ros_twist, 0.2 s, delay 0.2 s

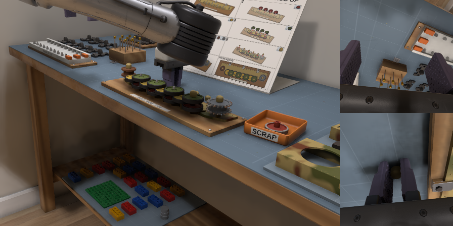R 532 -272 14, 0 0 -100, -98 20 0, 15. L 448 18 180, 0 0 -100, 0 100 0, 94. Base. Camera -296 -889 323, 74 56 -37, 61 -79 4

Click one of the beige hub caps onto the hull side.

right_twist: {linear: {x: -0.053, y: 0.004, z: 0.099}, angular: {x: 0.00, y: 0.00, z: 0.00}}
right_gripper: {position: 0.008}
left_twist: {linear: {x: 0.000, y: 0.000, z: 0.000}, angular: {x: 0.00, y: 0.00, z: 0.00}}
left_gripper: {position: 0.094}
cmd_vel: {linear: {x: 0.000, y: 0.000}, angular: {z: 0.00}}
